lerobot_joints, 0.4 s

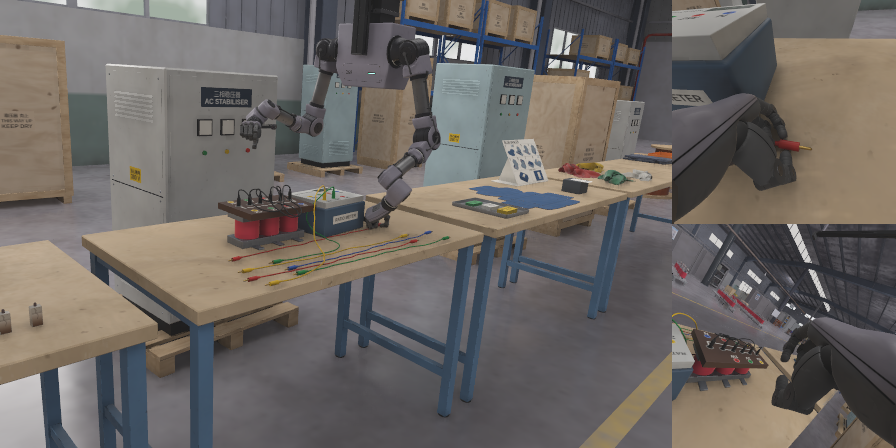R joints -3 13 113 62 -51 -45, 511 -172 284, 43 43 -80, 62 51 60, 10, tips 16 29 109, 22 64 109, 5 44 74, -11 40 66, -27 37 59. L joints -11 14 79 55 -80 -65, 216 252 -2, -46 -13 -88, -47 88 11, 9, tips 16 -29 108, 22 -63 109, 5 -43 74, -11 -40 66, -27 -38 59. Torso joints 710. Base. Camera 1904 1472 552, -74 -63 -26, -66 75 7
{"right_j1.pos": -2.7, "right_j2.pos": 12.9, "right_j3.pos": 112.6, "right_j4.pos": 62.4, "right_j5.pos": -50.7, "right_j6.pos": -44.7, "right_grip.pos": 10, "right_thumb_x.pos": 15.6, "right_thumb_y.pos": 28.8, "right_thumb_z.pos": 108.6, "right_index_x.pos": 22.4, "right_index_y.pos": 63.6, "right_index_z.pos": 109.5, "right_middle_x.pos": 5.0, "right_middle_y.pos": 43.9, "right_middle_z.pos": 74.3, "right_ring_x.pos": -11.3, "right_ring_y.pos": 40.3, "right_ring_z.pos": 66.4, "right_little_x.pos": -27.0, "right_little_y.pos": 37.3, "right_little_z.pos": 59.4, "left_j1.pos": -10.6, "left_j2.pos": 14.2, "left_j3.pos": 79.2, "left_j4.pos": 54.7, "left_j5.pos": -80.4, "left_j6.pos": -64.6, "left_grip.pos": 10, "left_thumb_x.pos": 15.7, "left_thumb_y.pos": -29.2, "left_thumb_z.pos": 108.2, "left_index_x.pos": 22.4, "left_index_y.pos": -63.4, "left_index_z.pos": 109.3, "left_middle_x.pos": 5.0, "left_middle_y.pos": -43.4, "left_middle_z.pos": 74.2, "left_ring_x.pos": -11.3, "left_ring_y.pos": -40.0, "left_ring_z.pos": 65.6, "left_little_x.pos": -27.1, "left_little_y.pos": -37.9, "left_little_z.pos": 59.1, "t1.pos": 710.5, "forward.pos": 0.0, "left.pos": 0.0, "turn_left.pos": 0.0}

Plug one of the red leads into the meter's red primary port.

{"right_j1.pos": -2.7, "right_j2.pos": 13.0, "right_j3.pos": 112.6, "right_j4.pos": 62.4, "right_j5.pos": -50.7, "right_j6.pos": -44.6, "right_grip.pos": 10, "right_thumb_x.pos": 15.4, "right_thumb_y.pos": 29.5, "right_thumb_z.pos": 108.4, "right_index_x.pos": 22.4, "right_index_y.pos": 63.6, "right_index_z.pos": 109.4, "right_middle_x.pos": 5.0, "right_middle_y.pos": 43.9, "right_middle_z.pos": 74.2, "right_ring_x.pos": -11.3, "right_ring_y.pos": 40.3, "right_ring_z.pos": 66.3, "right_little_x.pos": -27.2, "right_little_y.pos": 37.2, "right_little_z.pos": 60.0, "left_j1.pos": -10.5, "left_j2.pos": 14.1, "left_j3.pos": 79.0, "left_j4.pos": 54.6, "left_j5.pos": -80.6, "left_j6.pos": -64.6, "left_grip.pos": 0, "left_thumb_x.pos": 15.7, "left_thumb_y.pos": -35.1, "left_thumb_z.pos": 108.2, "left_index_x.pos": 22.0, "left_index_y.pos": -54.8, "left_index_z.pos": 109.4, "left_middle_x.pos": 5.0, "left_middle_y.pos": -43.4, "left_middle_z.pos": 74.1, "left_ring_x.pos": -11.3, "left_ring_y.pos": -40.6, "left_ring_z.pos": 66.3, "left_little_x.pos": -27.4, "left_little_y.pos": -37.9, "left_little_z.pos": 58.3, "t1.pos": 710.5, "forward.pos": -0.1, "left.pos": 0.0, "turn_left.pos": 0.0}
